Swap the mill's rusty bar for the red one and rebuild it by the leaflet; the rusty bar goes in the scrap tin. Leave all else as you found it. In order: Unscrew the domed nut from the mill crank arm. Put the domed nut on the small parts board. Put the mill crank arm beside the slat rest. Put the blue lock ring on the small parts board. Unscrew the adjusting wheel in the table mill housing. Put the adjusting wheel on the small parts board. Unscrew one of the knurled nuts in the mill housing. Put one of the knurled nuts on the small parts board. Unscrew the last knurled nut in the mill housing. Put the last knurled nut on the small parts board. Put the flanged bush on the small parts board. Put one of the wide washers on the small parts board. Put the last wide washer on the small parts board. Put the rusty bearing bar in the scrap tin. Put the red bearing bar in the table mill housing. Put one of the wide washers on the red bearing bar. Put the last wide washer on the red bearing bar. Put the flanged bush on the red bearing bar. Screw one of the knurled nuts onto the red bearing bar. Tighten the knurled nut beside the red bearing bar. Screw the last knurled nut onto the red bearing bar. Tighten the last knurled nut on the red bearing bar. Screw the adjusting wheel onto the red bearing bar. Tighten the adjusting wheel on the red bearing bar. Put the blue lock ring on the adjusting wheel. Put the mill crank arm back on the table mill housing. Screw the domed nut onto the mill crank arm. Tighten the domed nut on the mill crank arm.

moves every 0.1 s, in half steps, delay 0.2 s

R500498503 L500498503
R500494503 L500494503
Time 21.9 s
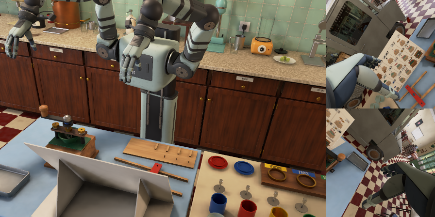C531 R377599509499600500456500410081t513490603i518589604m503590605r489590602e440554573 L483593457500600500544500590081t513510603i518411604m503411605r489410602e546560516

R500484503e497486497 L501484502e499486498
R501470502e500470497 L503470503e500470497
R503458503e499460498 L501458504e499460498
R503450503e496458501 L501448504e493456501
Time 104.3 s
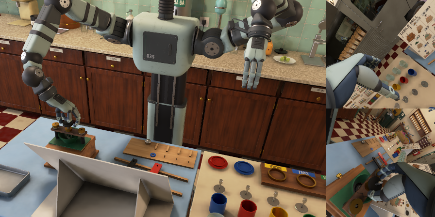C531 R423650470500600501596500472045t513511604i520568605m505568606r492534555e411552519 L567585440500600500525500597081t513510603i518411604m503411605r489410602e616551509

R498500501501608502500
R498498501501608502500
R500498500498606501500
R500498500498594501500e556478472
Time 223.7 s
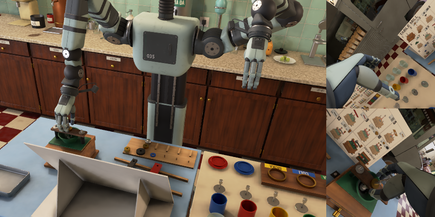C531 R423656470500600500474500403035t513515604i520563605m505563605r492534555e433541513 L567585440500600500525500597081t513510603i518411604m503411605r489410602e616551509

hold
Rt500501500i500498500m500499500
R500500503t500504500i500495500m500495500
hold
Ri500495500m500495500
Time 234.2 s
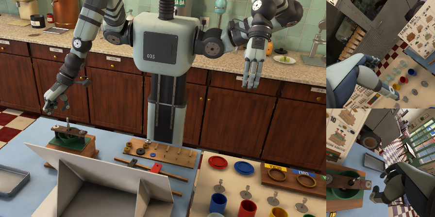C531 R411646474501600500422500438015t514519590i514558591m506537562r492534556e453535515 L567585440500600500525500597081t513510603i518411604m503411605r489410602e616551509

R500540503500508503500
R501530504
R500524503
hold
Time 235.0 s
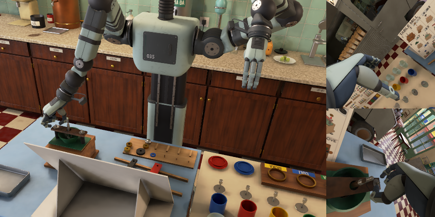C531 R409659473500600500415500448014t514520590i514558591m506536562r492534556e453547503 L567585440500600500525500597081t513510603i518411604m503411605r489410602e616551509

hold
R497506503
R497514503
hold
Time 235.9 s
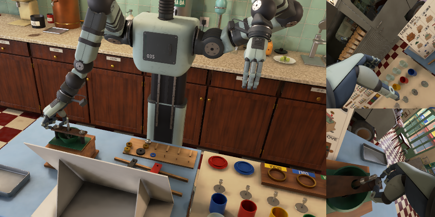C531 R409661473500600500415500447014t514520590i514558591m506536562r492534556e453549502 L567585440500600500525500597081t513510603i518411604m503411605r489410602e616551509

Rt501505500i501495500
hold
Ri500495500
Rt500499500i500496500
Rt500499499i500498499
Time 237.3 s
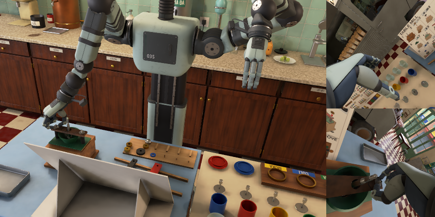C531 R409661473500600500415500447009t515524590i515553592m506537557r492534552e453549502 L567585440500600500525500597081t513510603i518411604m503411605r489410602e616551509

R498484504
R498482504m500501498r500501498
R500476503499496498500
R501466502499492498500
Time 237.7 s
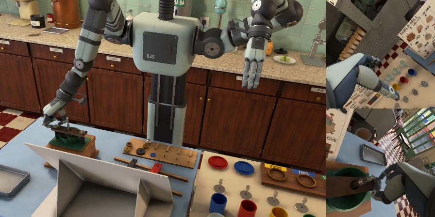C531 R409659473500600500415500448009t515524590i515553592m506537555r492534550e453547503 L567585439500600500525500597081t513510603i518411604m503411605r489410602e616551509

R507452505500480500500r500501499
R521436508500464500500
R547442517499442498500
R576468529500418497500
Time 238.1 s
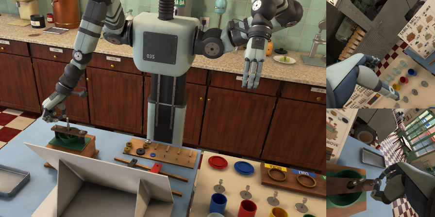C531 R410652474500600500419500441009t515524590i515553592m506538553r492535548e453541509 L567585439500600500525500597081t513510603i518411604m503411605r489410602e616551509

R589496531502404499500
R583512528499402498500
R579524526499402498500
R578532525500398497500
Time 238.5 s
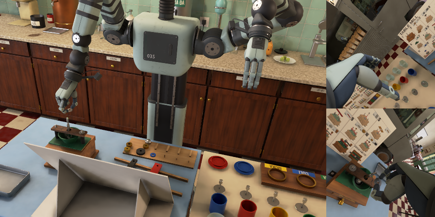C531 R427644479499600501472501404009t515524590i515553592m506538553r492535548e440530523 L568585440500600500525500597081t513510603i518411604m503411605r489410602e616551509

R579538526500394497500
R580544528499392498500
R582552529499394498500e484560445
R582560529500402497500e512562428
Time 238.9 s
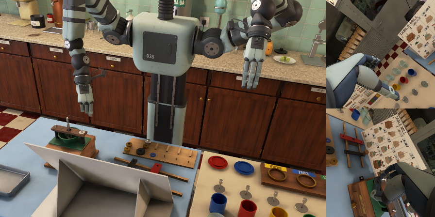C531 R442650484500600501538501408009t515524590i515553592m506538553r492535548e425536523 L567585440500600500525500597081t513510603i518411604m503411605r489410602e616551509

R582564529502414499500
R580568528500436500500
R579570529499460498500
R576570529499482498500
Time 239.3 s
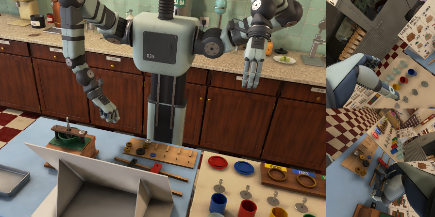C531 R460663489500600501590501457009t515524590i515553592m506538553r492535548e426549510 L567585440500600500525500597081t513510603i518411604m503411605r489410602e616551509

R569568527
R554566522
R534558515
R515544508
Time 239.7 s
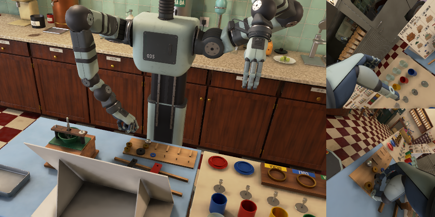C531 R477679494500600500597500475009t515524590i515553592m506538553r492535548e435565498 L568585440500600500525500597081t513510603i518411604m503411605r489410602e616551509

R503528503
R498512501
hold
hold
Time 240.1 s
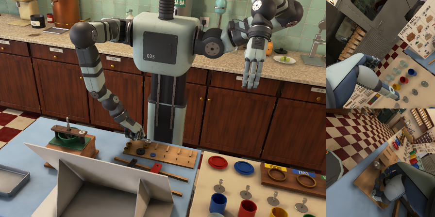C531 R482689496501600500597500474009t515524590i515553592m506538553r492535548e437577494 L567585439500600500525500597081t513510603i518411604m503411605r489410602e616551509

R500510503
R500524503
R500526503
R498520501
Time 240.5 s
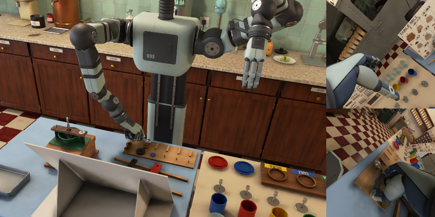C531 R482690496500600500597500474009t515524590i515553592m506538553r492535548e437578493 L568585440500600500525500597081t513510603i518411604m503411605r489410602e616551509

R498512501
hold
hold
hold
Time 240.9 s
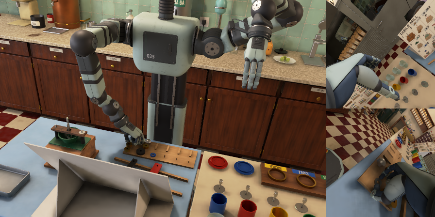C531 R482695496501600500597499474009t515524590i515553592m506538553r492535548e437582493 L567585439500600500525500597081t513510603i518411604m503411605r489410602e616551509

Rt500503499i500495498r500501499
Rt500501500i500498500r500500499
Rt500499500i500501500r500499500
Rr500499501
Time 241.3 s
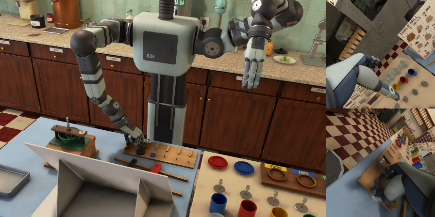C531 R482695496501600500597499474009t515524590i515553592m506538553r492536547e437582493 L567585440500600500525500597081t513510603i518411604m503411605r489410602e616551509

Rt500498500i500502500r500500501
hold
Rt500497500i500504500
Ri500505501
Ri500505501
hold
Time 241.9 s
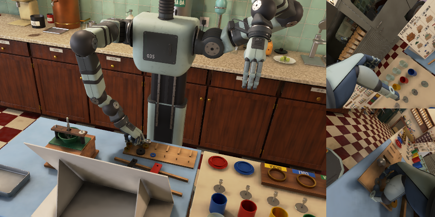C531 R482695496501600500597499474013t515521590i515556591m506538553r492535548e437582493 L567585440500600500525500597081t513510603i518411604m503411605r489410602e616551509

R500496503
R500478503
R498456501i499501500m500500502r500499501
R495430497498510501500i499500500m500500505r500499504
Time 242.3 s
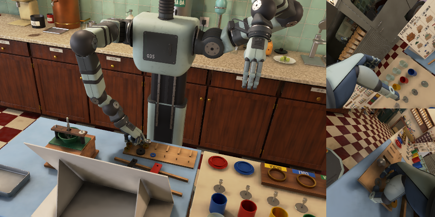C531 R482694496501600500597499474016t515520590i515559592m506538553r492535548e437582493 L567585440500600500525500597081t513510603i518411604m503411605r489410602e616551509

R485414492500524500500i499499499m500498506r500498505
R463414479500552500500m500499506r500499505
R441426466501580502500t499500500i500499500m500500505r500500504
R434440465500594500500
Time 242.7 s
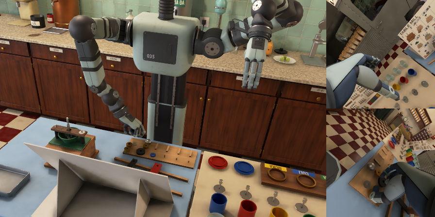C531 R481681495500600500594500466016t515520590i514559592m506537557r492534551e436568496 L568585439500600500525500597081t513510603i518411604m503411605r489410602e616551509

R440450465500598500500
R450460470500588500500r500500501
R461468473500576500500
R465472478501568502500
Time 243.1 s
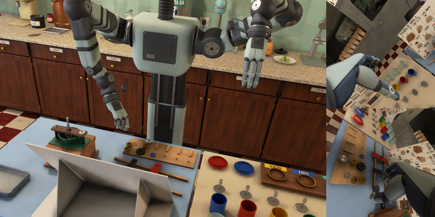C531 R466666486500600500546500411015t514520590i514559592m506537562r492534555e437550505 L567585440500600500525500597081t513510603i518411604m503411605r489410602e616551509

R463474479500568503500e604464515
R459476477498572501500e573476516
R455476476500572500500e542486514
R444474469500582500500e507492508
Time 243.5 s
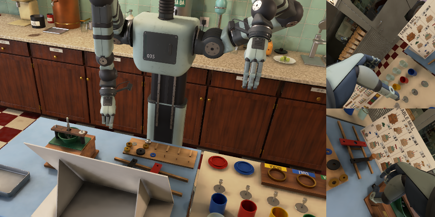C531 R460660482500600501501501400015t514520590i514558592m506537562r492534555e454543507 L568586439500600500525500597081t513510603i518411604m503411605r489410602e616551509

R431472457500596503500e490498501
R424478452500592503500
R425488454500574500500
R443504468500548500500
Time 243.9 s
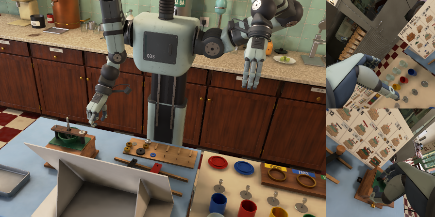C531 R448654474500600500443500418015t514520590i514558592m506537562r492534555e456540509 L567585440500600500525500597081t513510603i518411604m503411605r489410602e616551509

R467520484501524502500
R485528495501510502500
R496526501
R500518503
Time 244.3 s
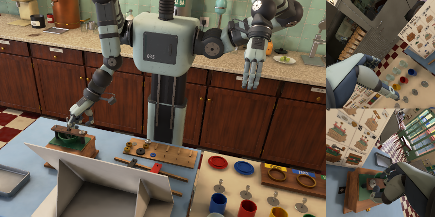C531 R435656466500600500415500447015t514520590i514558592m506537562r492534555e454546505 L567585439500600500525500597081t513510603i518411604m503411605r489410602e616551509

hold
hold
R498500504
R498506504
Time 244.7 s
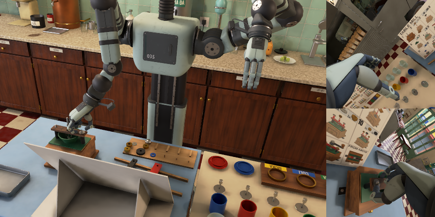C531 R435659466500600500415500448015t514520590i514558592m506537562r492534555e454548503 L568585440500600500525500597081t513510603i518411604m503411605r489410602e616551509

R498512504
R500510503
hold
hold
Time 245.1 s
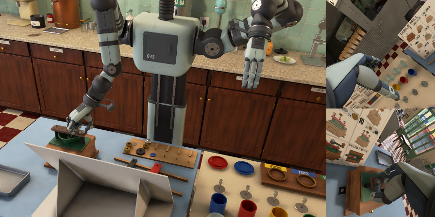C531 R435660467500600500415500447015t514520590i514558592m506537562r492534555e454549503 L567585440500600500525500597081t513510603i518411604m503411605r489410602e616551509

Rt500502500i500498500
Rt501505500i501495500
hold
Ri501495500
Rt500502500i500496500
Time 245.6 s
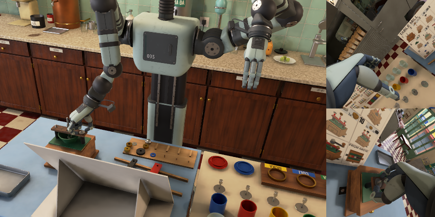C531 R435661466500600500415500447013t514521590i514557591m506537562r492534555e455549502 L567585440500600500525500597081t513510603i518411604m503411605r489410602e616551509

Rt500498500i500499500
Rt500501499i500497499m500500499r500500498
Rt500503498i500496498m500500497
Rt500503499i500498499r500500497
Rt501504499i501495499m500500497
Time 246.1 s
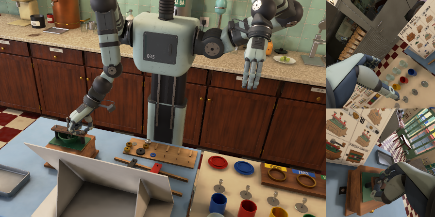C531 R435661467500600500415500447009t514523590i515553591m506537562r492534555e455549502 L567585440500600500525500597081t513510603i518411604m503411605r489410602e616551509

R497500503m500500497r500500498
Rt500504498r500500498
Rm500500497r500500498
hold
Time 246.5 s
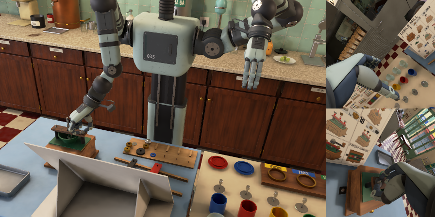C531 R435661467500600500415500447009t515523591i515553591m506537558r492534552e455549502 L568585440500600500525500597081t513510603i518411604m503411605r489410602e616551509

R498494501m500500498r500500498
R498488501m500500498r500500498
R497482503
R500480506499498498500
R508480509499492498500i501494497m500501498r500501499
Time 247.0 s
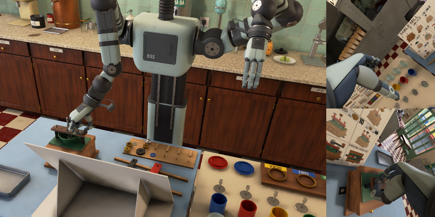C531 R435660466500600500415500447009t515524590i515554592m506537555r492534549e454548503 L567585439500600500525500597081t513510603i518411604m503411605r489410602e616551509

R517480517500484500500
R536488529500460500500
R550498542500436500500
R552506545499422498500r500501499
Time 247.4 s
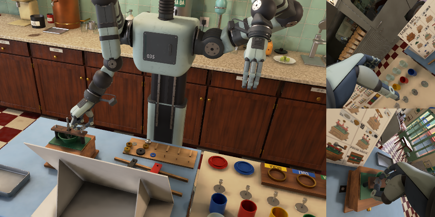C531 R438655469500600500421500439009t515524590i515554592m506538552r492535548e455543507 L567585440500600500525500597081t513510603i518411604m503411605r489410602e616551509

R550512542499414498500
R540516537500416497500
R532516530500424497500
R528516526500430497500
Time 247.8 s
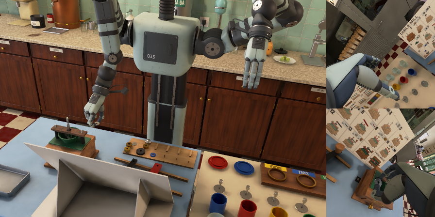C531 R449656476500600500462500407009t515524590i515553592m506538552r492536547e449541509 L568585440499600500525500597081t513510603i518411604m503411605r489410602e616551509

R530516525500430500500
R531516526499426498500
R534518526500424497500
R538526531500414497500
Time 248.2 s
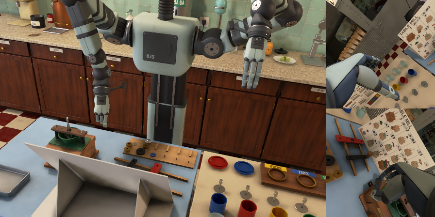C531 R455660482499600500516501401009t515524590i515553592m506538552r492536547e424547513 L567585440500600500525500597081t513510603i518411604m503411605r489410602e616551509

R543532534499402498500
R551540540499400498500
R559548546500406500500
R565556552500436500500
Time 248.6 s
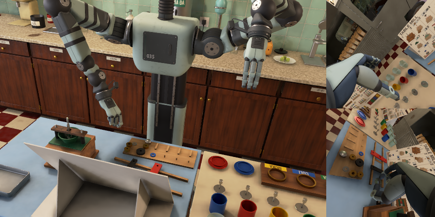C531 R464666488500600500573500431009t515524590i515553592m506538552r492536547e411557516 L567585440500600500525500597081t513510603i518411604m503411605r489410602e616551509

R566560554500470500500
R552562545500490500500
R535558533
R518548521
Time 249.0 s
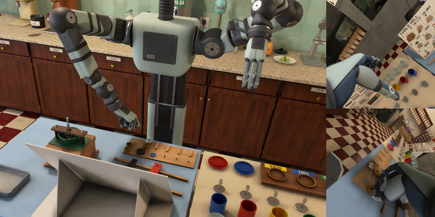C531 R478678498499600500596501473009t515524590i515553592m506538552r492536547e419569504 L568586439500600500525500597081t513510603i518411604m503411605r489410602e616551509

R505534509499500498500
R500518503
hold
hold
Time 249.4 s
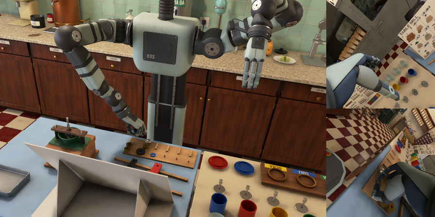C531 R483689503500600500597500475009t515524590i515553592m506538552r492536547e422582499 L567585440500600500525500597081t513510603i518411604m503411605r489410602e616551509

hold
R500512503
R498524501
R498526501
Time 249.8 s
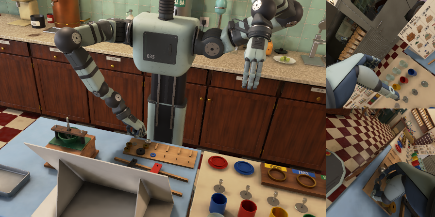C531 R484689503500600500597500474009t515524590i515553592m506538552r492536547e422582499 L568585440500600500525500597081t513510603i518411604m503411605r489410602e616551509

R498520501
R500512503t500503499i501494496
hold
hold
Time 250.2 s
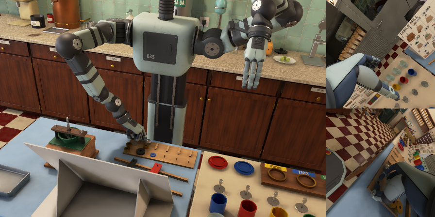C531 R484695502500600500597500474009t515524590i515553592m506538552r492536547e423587498 L567585439500600500525500597081t513510603i518411604m503411605r489410602e616551509

R497500503
Rt500503499i501496498
Rt500501500i500498500
Rt500499500i500501500
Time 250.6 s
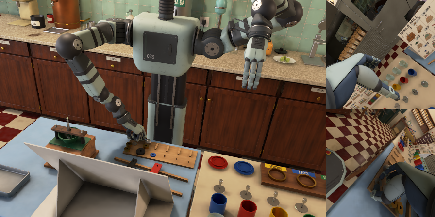C531 R484695503500600500597500474010t514523591i515553591m506538552r492536547e423588498 L567585440500600500525500597081t513510603i518411604m503411605r489410602e616551509

hold
Rt500498500i500501500
Rt500498500i500502500
Rt500496500i500503500
hold
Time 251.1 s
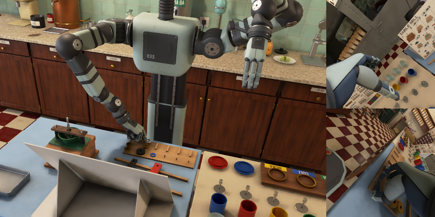C531 R484695503500600500597500474011t514523590i515554591m506538552r492536547e423588498 L567585440500600500525500597081t513510603i518411604m503411605r489410602e616551509

hold
hold
R500496503
R498482501
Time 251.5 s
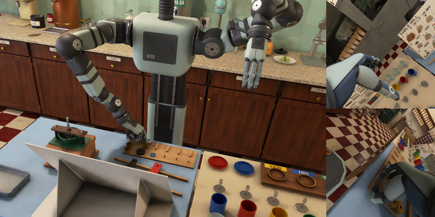C531 R484695503500600500597500474016t514519590i515557591m506538552r492536547e423588498 L567585440500600500525500597081t513510603i518411604m503411605r489410602e616551509

R498464501t500501500i500501500m500499504r500499503
R500444500i499502500m500498506r500499504
R501430502m500499507r500499504
R500432503m500500506r500499505
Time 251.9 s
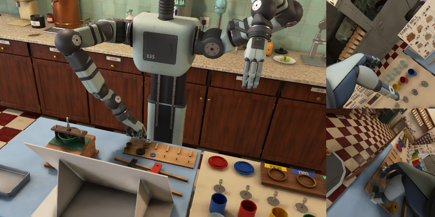C531 R483689503500600500597500474015t514519591i515557591m506537554r492535548e422584498 L567585439500600500525500597081t513510603i518411604m503411605r489410602e616551509

R500442503r500499504
R498466501m500500503r500499504
R498488501
hold
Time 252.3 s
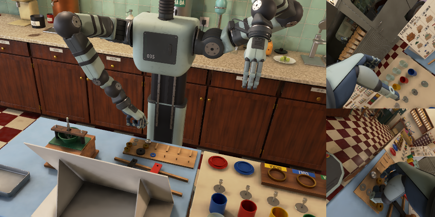C531 R484676503500600500597500475015t514520590i514559591m506537561r492534554e422570501 L568585440500600500525500597081t513510603i518411604m503411605r489410602e616551509

hold
Ri500500501
Rt500498503i500503505m499500503r500500501
Rt500491511i500512512m499504519r500499511
Rt501479514i501523513m498524537r499506532
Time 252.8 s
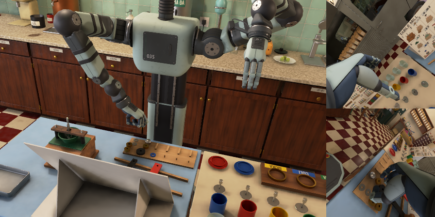C531 R484675502500600500597500475015t514520591i514559592m506537562r492533556e422568502 L567585439500600500525500597081t513510603i518411604m503411605r489410602e616551509

Rt500475510i503524508m498544538r497537545
Rt499479503i504518501m498545524r497552536
Rt498488499m501534508r499546517
Rt498494499m501517501r500526502
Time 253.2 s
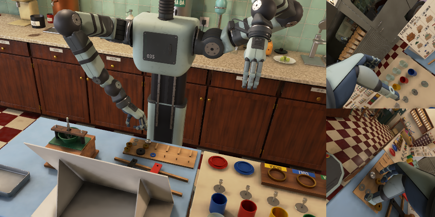C531 R484675503500600500597500475071t514495605i516586605m503572604r490560601e422568502 L567585440500600500525500597081t513510603i518411604m503411605r489410602e616551509

Rr500513498
Rm500503500
R497496503t500502501i500494502m500498500r500501499
R493478501t500505501i500490501m500494499r500495500
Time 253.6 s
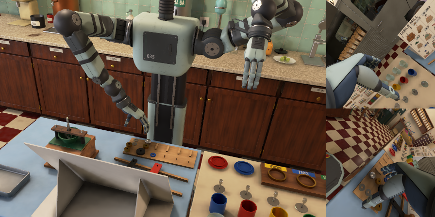C531 R484675503500600500597500475081t513490603i518589604m504589606r489588603e422568502 L567585440500600500525500597081t513510603i518411604m503411605r489410602e616551509

R485460495t500508501i500488501m500491500r500491500
R466446485t500511501i500488500m500490500r500490500
R445440474500502500500t500510500i500490500m500489500r500489500e461438558
R431440464502510499500t500507500i500489500m500489500r500489500
